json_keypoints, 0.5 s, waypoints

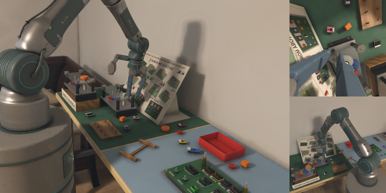R 393 418 902, -11 1 -99, -98 17 11, 22. Base. Camera 326 -850 1363, 10 93 -35, 99 -9 5
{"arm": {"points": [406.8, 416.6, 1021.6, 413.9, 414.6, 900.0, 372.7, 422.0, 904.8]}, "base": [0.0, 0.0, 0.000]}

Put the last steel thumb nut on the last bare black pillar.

{"arm": {"points": [404.0, 415.1, 1020.0, 405.1, 410.6, 898.7, 396.4, 445.6, 902.7]}, "base": [0.4, -0.4, 0.000]}
